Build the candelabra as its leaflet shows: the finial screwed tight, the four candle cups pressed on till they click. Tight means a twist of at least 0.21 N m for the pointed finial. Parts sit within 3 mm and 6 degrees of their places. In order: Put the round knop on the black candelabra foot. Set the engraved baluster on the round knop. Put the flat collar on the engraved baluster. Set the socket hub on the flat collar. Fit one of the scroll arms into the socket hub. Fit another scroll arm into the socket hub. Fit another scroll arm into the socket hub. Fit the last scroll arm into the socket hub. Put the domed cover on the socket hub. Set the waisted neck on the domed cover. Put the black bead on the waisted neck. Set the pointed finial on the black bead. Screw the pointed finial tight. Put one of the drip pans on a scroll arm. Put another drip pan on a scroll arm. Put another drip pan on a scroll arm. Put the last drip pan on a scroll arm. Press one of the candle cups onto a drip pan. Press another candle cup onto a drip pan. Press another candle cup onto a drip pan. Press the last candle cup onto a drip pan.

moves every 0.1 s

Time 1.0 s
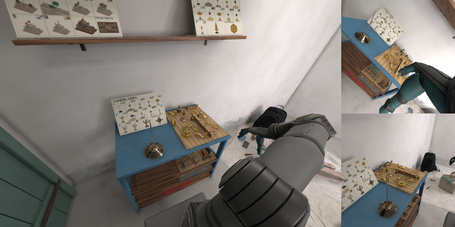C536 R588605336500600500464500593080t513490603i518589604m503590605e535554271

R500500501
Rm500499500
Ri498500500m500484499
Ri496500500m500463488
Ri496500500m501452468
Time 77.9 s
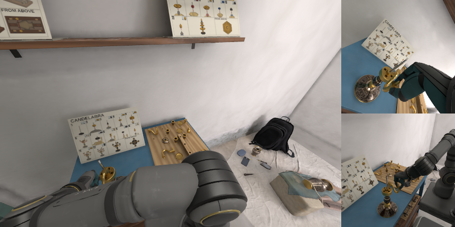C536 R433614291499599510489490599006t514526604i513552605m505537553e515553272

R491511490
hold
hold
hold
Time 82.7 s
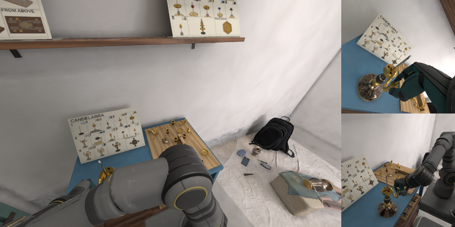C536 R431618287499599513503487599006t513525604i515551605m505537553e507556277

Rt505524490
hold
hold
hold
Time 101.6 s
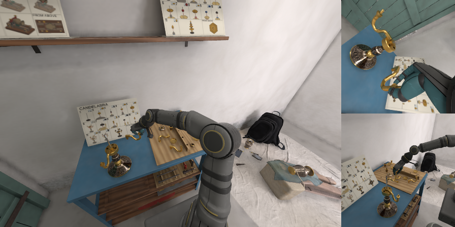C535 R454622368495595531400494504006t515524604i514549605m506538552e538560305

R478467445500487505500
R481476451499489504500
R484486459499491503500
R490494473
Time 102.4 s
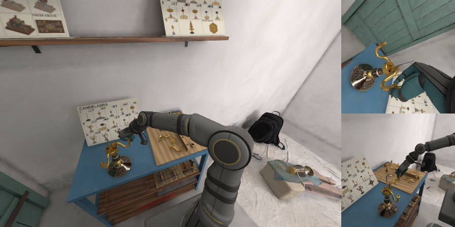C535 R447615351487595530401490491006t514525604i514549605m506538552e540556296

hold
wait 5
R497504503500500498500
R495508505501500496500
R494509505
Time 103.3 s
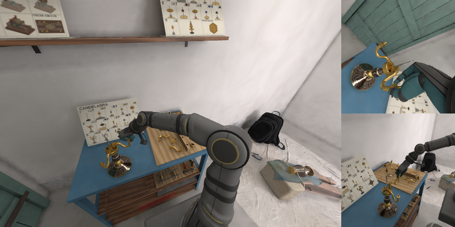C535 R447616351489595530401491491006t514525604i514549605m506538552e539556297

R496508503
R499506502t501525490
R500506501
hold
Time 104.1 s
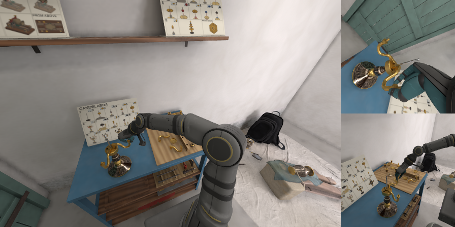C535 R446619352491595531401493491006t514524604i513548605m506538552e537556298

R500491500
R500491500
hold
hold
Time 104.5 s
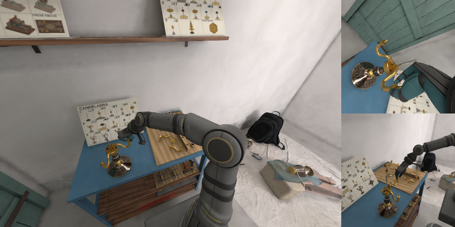C535 R446617352491595531401493491006t512524604i514549605m506538552e537556297

hold
hold
hold
hold
R501499501t505525490
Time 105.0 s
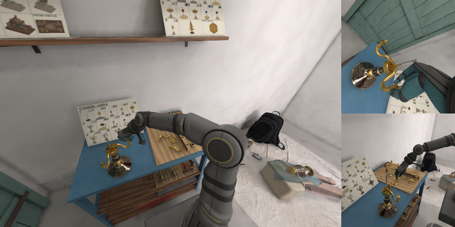C535 R446617352491595531401493491006t511525604i514549605m506538552e537556297

hold
hold
hold
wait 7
Rt505525490
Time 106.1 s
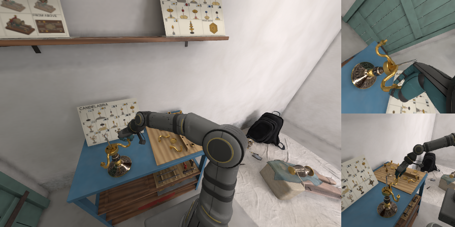C535 R446617352491595531401493491006t512524604i514549605m506538552e537556297

hold
hold
hold
R502500499499507503500
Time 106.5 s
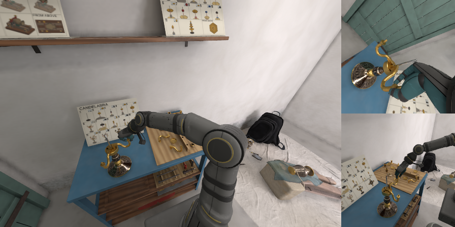C535 R446617352491595531401493491006t513524604i514549605m506538552e537556297

R503502498499513505500
R503504497499513506500
R502506498
R501507499
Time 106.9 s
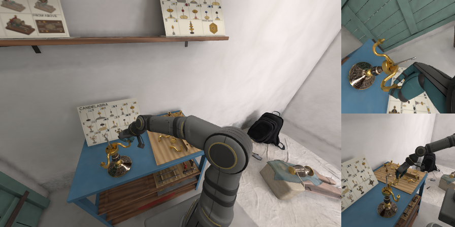C535 R447618351490595531401488502006t513524604i514549605m506538552e537554293

R501506500
hold
hold
hold
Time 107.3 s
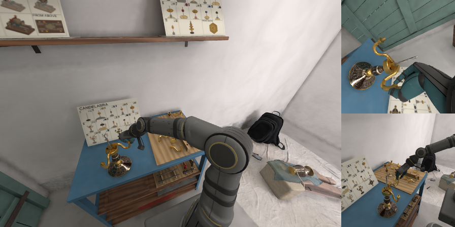C535 R447619351489594531401488503006t514524604i514548605m506538552e537554294

hold
R500496501
R500491501
hold
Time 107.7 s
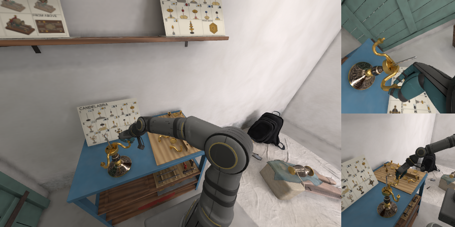C535 R447618351489595531401488503006t514524604i514549605m506538552e537554293

hold
hold
R501498500
hold
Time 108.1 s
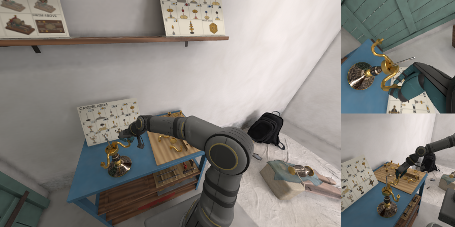C535 R447617351489595531401488503006t514524604i514549605m506538552e537554293

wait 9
Rt504525490i504478489
hold
hold
hold
hold
hold
R499500500500500498500
R498501499500500497500
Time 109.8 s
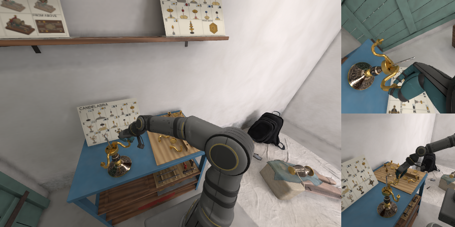C535 R447617351490595531401488503006t514524604i514549605m506538552e537554292

R498503499
R498504499500500498500
R500505500
R500505500
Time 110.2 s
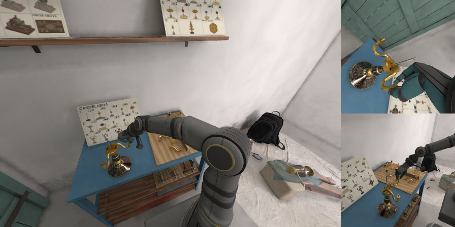C535 R446618351492595531400491503006t514524604i514548605m506538552e535554292

hold
hold
hold
hold
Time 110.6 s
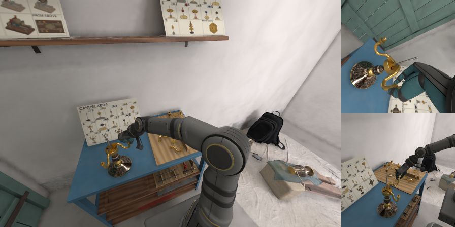C535 R446619351492595531400491503006t515524604i514548605m506538552e535554293

R500496500
R500492500
R500491500
hold
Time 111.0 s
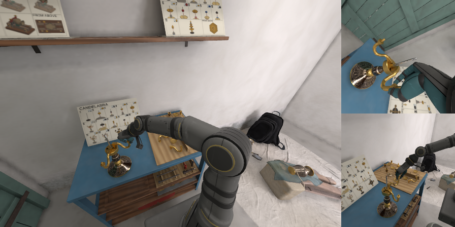C535 R446618351493595531400491503006t515524604i514549605m506538552e535553292

hold
R500498501
hold
hold
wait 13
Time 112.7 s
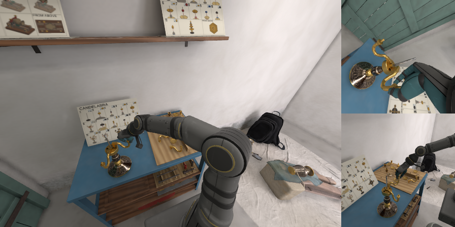C535 R446617351493595531400491503006t515524604i514549605m506538552e535553292

R502499502500495499500t502526489
R503499504501490498500
hold
R502499504500493499500
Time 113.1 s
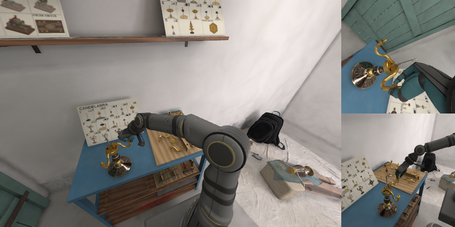C535 R447617351492595531400493495006t514525604i514549605m506538552e537555294

hold
hold
R501499500500500500500
hold
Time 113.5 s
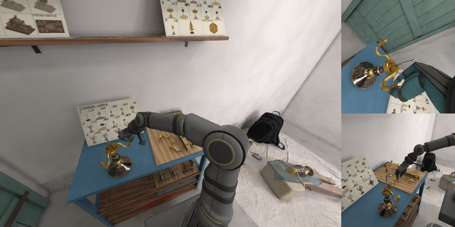C535 R447617352491595531400493493006t514525604i514549605m506538552e537555296

hold
hold
R500501501
R499502501
R499503501
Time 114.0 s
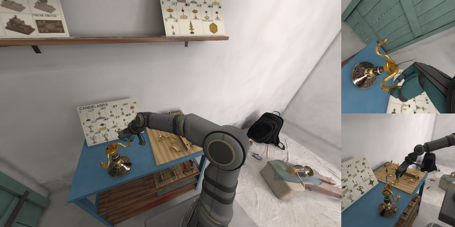C535 R447617352492595531400493494006t514525604i514549605m506538552e537555296

R499504501
R500505501
R500505501
hold
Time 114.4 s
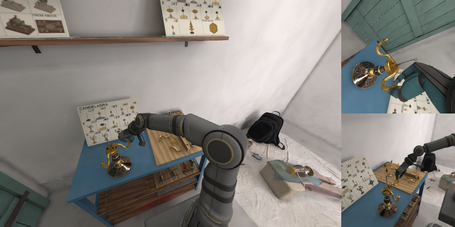C535 R446619352492595531400493494006t514525604i514549605m506538552e537555297

hold
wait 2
R500501500
R500503500
R500505500
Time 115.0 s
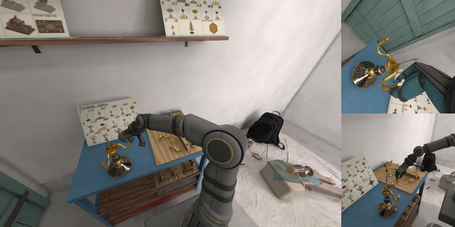C535 R446619352491595531400493494006t514525604i514549605m506538552e537556297

R500506500
R500507501
R500507501
R500507501
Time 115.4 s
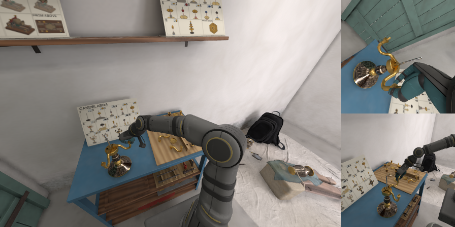C535 R446621352491595531400493494006t514525604i514549605m506538552e537556298

R500507500
R501506500
hold
hold
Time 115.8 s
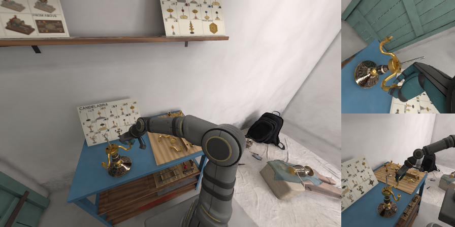C535 R446624352491595531400493494006t514525604i514549605m506538552e537556298

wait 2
Rt501516495i502486494
Rt500503499i500497499
Rt500499500i500501500
Rt500499500i500501500
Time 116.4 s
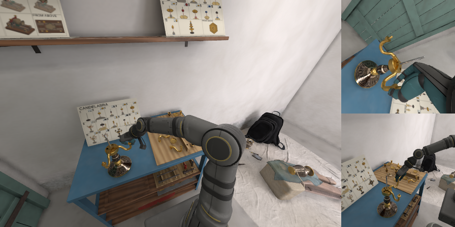C535 R446624352491595531400493494009t514523604i513551605m506538552e537556299

Rt500499500i500502500
Rt500498500i500502500
Rt500493500i500509500m500499502
Rt500487500i500514500m500500504
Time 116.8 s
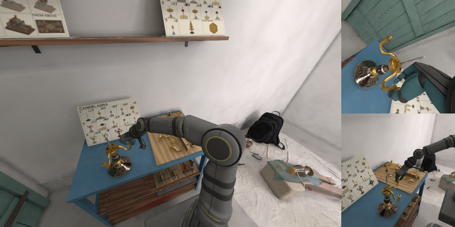C535 R446624352491595531400493494015t514519604i513556605m506538553e537556299

Rt499484500i499518500m500498506
Rt499483500i499519500m500499506
Rt499483500i499519500m500499506
Rt500486500i500516500
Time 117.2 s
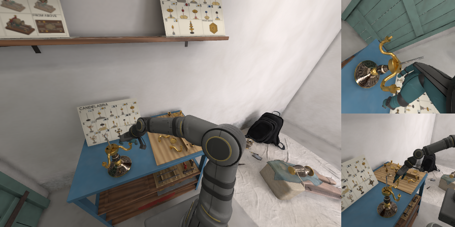C535 R446624352491595531400493494046t513499605i512579606m506536560e537556299

Ri500510499
hold
hold
Rm500500501
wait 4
R501493499
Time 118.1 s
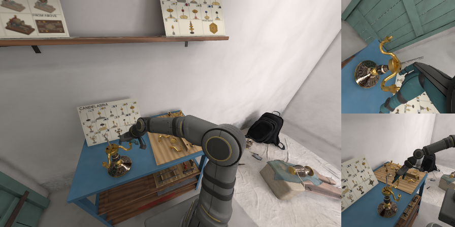C535 R446624352491595531400493494056t513493604i512586605m506536563e537556299

R503475494
R510462493500498500500
R524462498501494500500
R539475508502489499500
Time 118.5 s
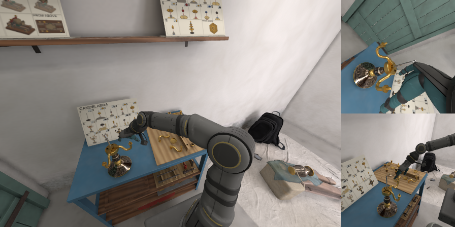C535 R450614351491595531401493491056t513493604i512586605m506536563e539555294

R551493517503485499500
R556509523504483499500
R556523524504482500500
R554533524504482500500
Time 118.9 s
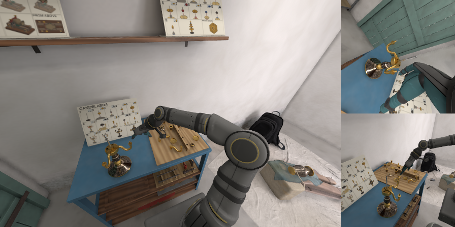C535 R466616357485593533404494474056t513493604i512586605m506536563e552560298

R551539522504482500500
R549543522504482500500
R547545521504482500500
R541541518504484500500
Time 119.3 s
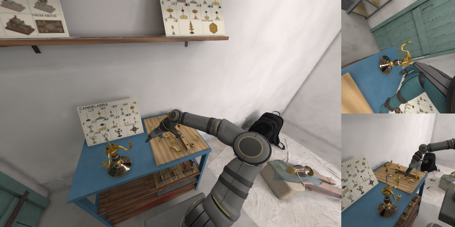C535 R481629364478592534411495455056t513493604i512586605m506536563e564570305

R528529512
R515516506502494499500
hold
hold
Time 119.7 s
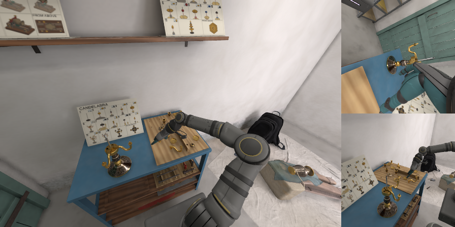C535 R486635366476591534414497449056t513493604i512586605m506536563e568576308

R500500501
hold
B502501500
B508508500
B519517500
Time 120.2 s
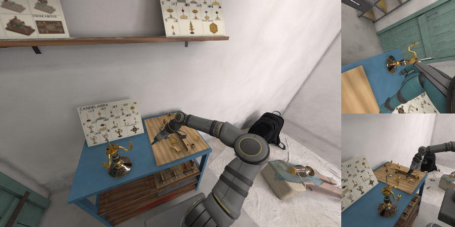C535 R485634367476591534414497449056t513493604i512586605m506536563e567576308

B531528500
B541535499
B546540499
B548542499
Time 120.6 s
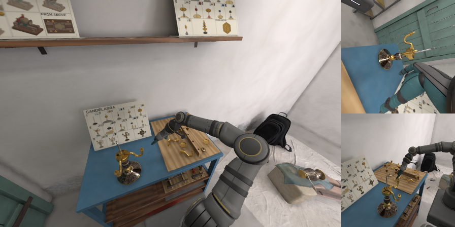C536 R480636367477591534413497451056t513493604i512586605m506536563e563578305

B546541500
B541536500
B532528500
B521519499
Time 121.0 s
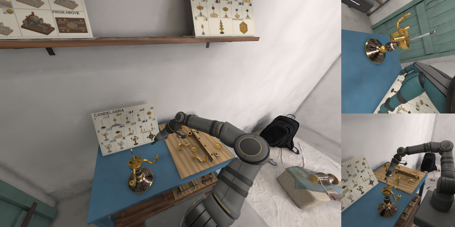C536 R482635364477591534414497449056t513493604i512586605m506536563e566576305

hold
hold
hold
hold
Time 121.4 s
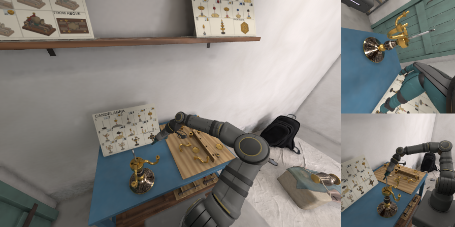C536 R486635365477591534413497450056t513493604i512586605m506536563e567577306

hold
R516511508501494500500
R533521516503488501500
R549531523504483501500
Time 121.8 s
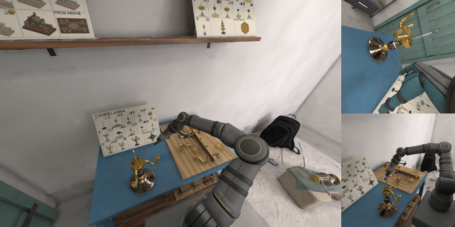C536 R491638367474590534417497444056t513493604i512586605m506536563e568579307

R554535526504481501500
R556536526504481501500
R556537526504481501500
R554536526504481501500
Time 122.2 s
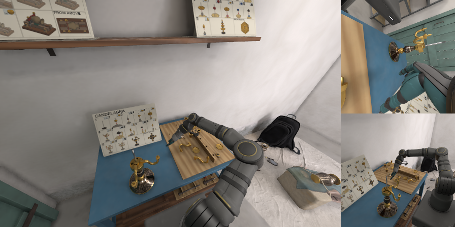C536 R508649375466588532430499429056t513493604i512586605m506536563e573591311

R552534525504482501500
R546530522503484501500
R539526518503486500500
R526517512
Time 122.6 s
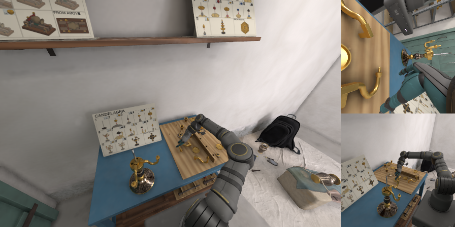C536 R521658382459587529443501418056t513493604i512586605m506536563e572601316

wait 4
R500500500500500500500
hold
hold
hold
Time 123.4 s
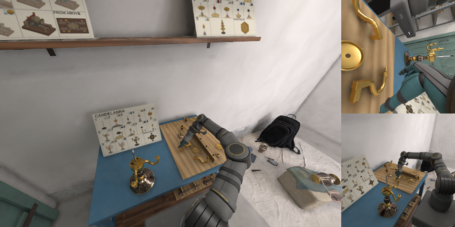C536 R524660383459587528445501416056t513493604i512586605m506536563e571603318

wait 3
R503509496
R506519492501501499500
R507526490
R505526492
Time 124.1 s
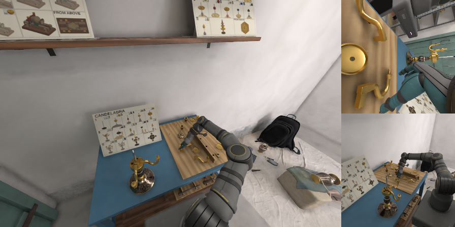C536 R525664381460587529445502417056t513493604i512586605m506536563e573604317

R503522495
R502518498
R501511499
hold
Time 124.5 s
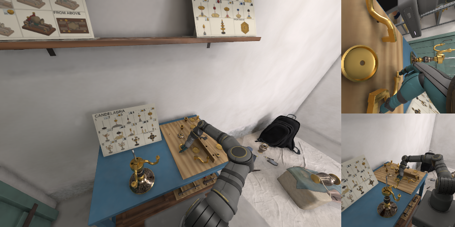C536 R526670380460587529445503417056t513493604i512586605m506536563e574606316

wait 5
R499500500
hold
hold
hold
Rt500504500i500495501
Rt500506500i500493501
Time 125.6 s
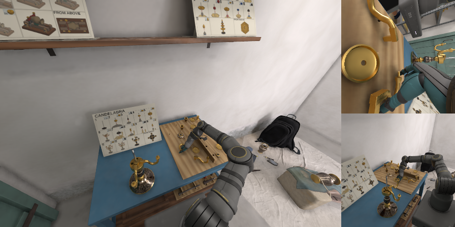C536 R526671380460587529445503417055t513493604i512585605m506536563e574607316

hold
Rt499505500i500495500
Rt499505500i500496500
Rt500506500i500499500
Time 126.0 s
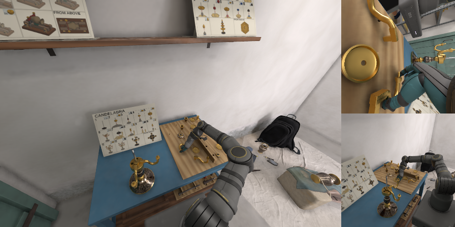C536 R526671380460587529445503417045t512500604i513578605m506536563e574607316

Ri500496501
Rt501514501i501487501m500500498
Rt501522500i502476500m500500497
Rt501524499i502475499
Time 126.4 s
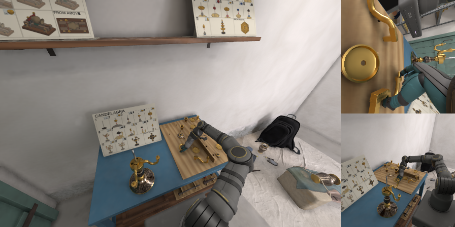C536 R526671380460587529445503417041t513502605i513577606m506536560e574607316

R498497500t501524498m500500497
R491481500497500500500m500500497
R481462501492500501500
R466452502485501502500m500500497
